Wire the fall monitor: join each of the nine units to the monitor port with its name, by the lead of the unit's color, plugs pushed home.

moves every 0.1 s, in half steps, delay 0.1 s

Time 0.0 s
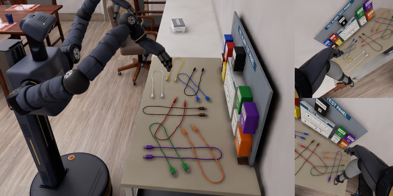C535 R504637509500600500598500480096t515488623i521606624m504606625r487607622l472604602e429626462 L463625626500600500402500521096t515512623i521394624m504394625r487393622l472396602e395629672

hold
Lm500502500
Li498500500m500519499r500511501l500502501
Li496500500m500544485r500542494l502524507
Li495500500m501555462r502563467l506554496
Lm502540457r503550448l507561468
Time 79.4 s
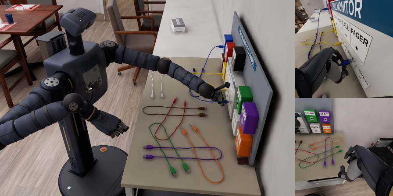C535 R464679456526587543585500447014t518526607i518567608m506543575r490540567l479539559e356662428 L597722552550587497483507402003t518464606i518437608m506455563r490457556l478458551e518680589

L510500500
L507500500
L503500500t503477484i507529480e502492504
L502500501t501491495i502512495
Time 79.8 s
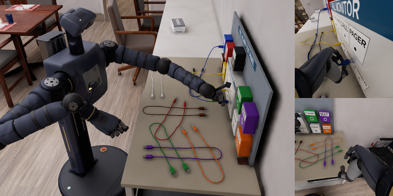C535 R464679456527587543585500447014t518526607i518567608m506543575r490540567l479539559e356662428 L598722552550587498483507402003t518464606i518436608m506455563r490457556l478458551e517680588

Lt500501500i500499500
Lt500502500i500497500
hold
hold
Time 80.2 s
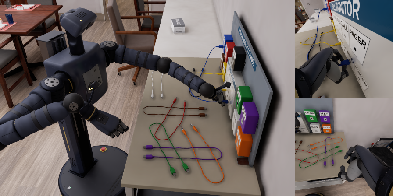C535 R465679456526587543585500447014t518526607i518567608m506543575r490540567l479539559e356662428 L598722552550587497483507402006t518466606i518435608m506455563r490457556l478458551e518679589

L497500500
L488500503500498500500t500503500i500501500m500501504r500502502l500501502
L478502506500494500500i500502500m500501505r500503503l500501504
L475502506500494500500m500501506r500501506l500501503
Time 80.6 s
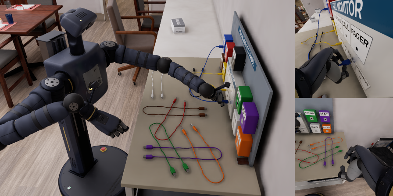C535 R465679456526587543585500447014t518526607i518567608m506543575r490540567l479539559e356662428 L597722552550587498484507402008t518468606i518435608m506455565r490459557l478459552e518680590

L478500506500496500500m500501504r500500504l500500503
L486500505m500501504
L494500501500498500500m500500504r500500502
Lr500500502l501500502
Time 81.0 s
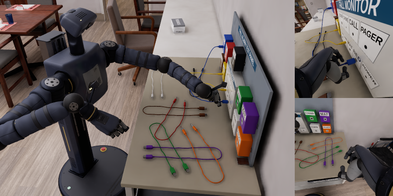C535 R465679456526587543585500447014t518526607i518567608m506543575r490540567l479539559e356662428 L593723553550587499487507401008t518469606i518436608m506457571r490460562l478459556e518681593

L500500500t500496500i501505499m500500503r500500504l501502504
Lt500495500i501506499
Lm500500501
Li500505500
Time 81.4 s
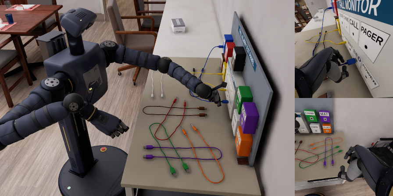C535 R465679456526587543585500447014t518526607i518567608m506543575r490540567l479539559e356662428 L593723553550587500487507401002t518465606i519441608m506457574r490460566l478461560e518681592

Li500504500
Lt500499500i501505500
Lt500498500i501505500
Lt500497500i501505500
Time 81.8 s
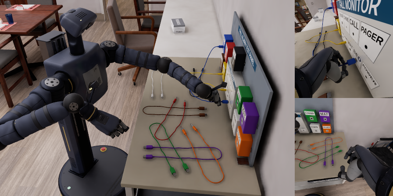C535 R465679456526587543585500447014t518526607i518567608m506543575r490540567l479539559e356662428 L593723553550587500487507401000t518464606i519446608m506457574r490460566l478461560e518681592

Lt500497500i499500500
Lt500495500
hold
Lt500495499i500501499
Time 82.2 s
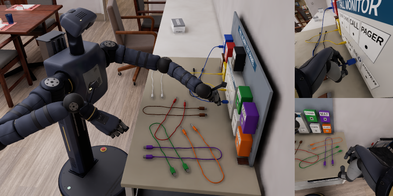C535 R465679456526587543585500447014t518526607i518567608m506543575r490540567l479539559e356662428 L593723553550587500487507401000t517461607i519445609m506457575r490460566l478461560e518681593

Lt500495499
Lt500495499
Lt501495497i501505497m500500499
Li501506497m500500498r500500499l501499498
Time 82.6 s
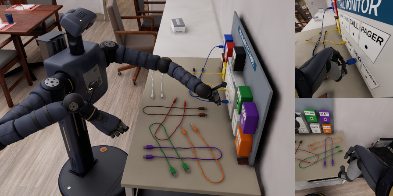C535 R465679456526587543585500447014t518526607i518567608m506543575r490540567l479539559e356662428 L593723553550586500487507401000t517459608i518444609m506457575r490460566l478461560e518681592

Lm500500497r500500498
L506500499
L511500498m500500498r500500498l500500498
L514500498
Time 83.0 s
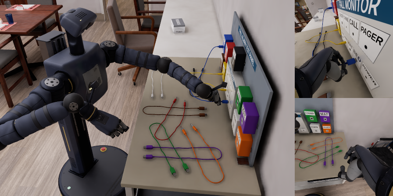C535 R464679456526587543585500447014t518526607i518567608m506543575r490540567l479539559e356662428 L593723553550587500488507401000t517459607i519445608m507456572r490460564l479460558e518681592

L517502498i501506497
L520504497t502494497
L520504497t503493497i501507497m500500499
L521502498t505493497i502508496
